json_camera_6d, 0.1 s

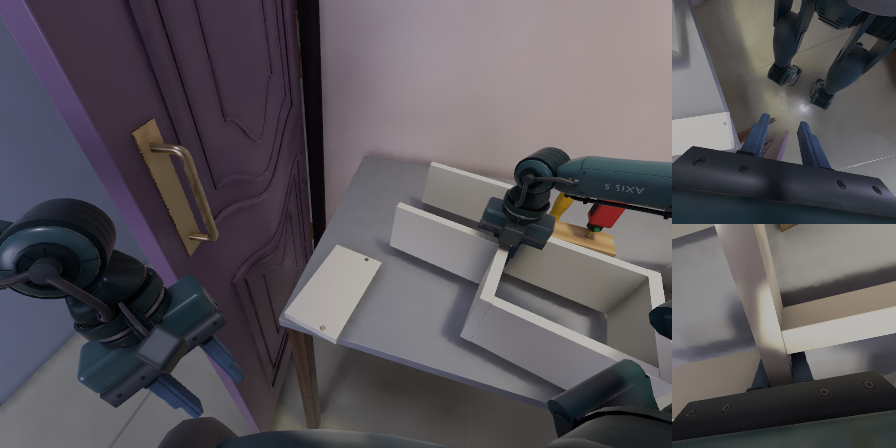R 330 66 640, 2 72 69, 84 36 -40, 18. L -136 180 346, 34 78 52, -75 56 -34, 40. Base. Head -22 42. Camera 579, 0 -74 -67
{"right": {"position": [0.330, 0.066, 0.640], "rotation": [0.544, -0.590, 0.597, 0.839, 0.365, -0.404], "gripper": 0.018}, "left": {"position": [-0.136, 0.180, 0.346], "rotation": [0.562, 0.274, -0.780, -0.752, 0.561, -0.345], "gripper": 0.040}, "base": [0.000, 0.000, 0.000], "head": [-0.382, 0.733]}

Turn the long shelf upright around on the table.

{"right": {"position": [0.329, 0.041, 0.617], "rotation": [0.550, -0.594, 0.587, 0.834, 0.359, -0.419], "gripper": 0.000}, "left": {"position": [-0.137, 0.181, 0.345], "rotation": [0.562, 0.275, -0.780, -0.752, 0.563, -0.343], "gripper": 0.040}, "base": [0.000, 0.000, 0.000], "head": [-0.382, 0.733]}
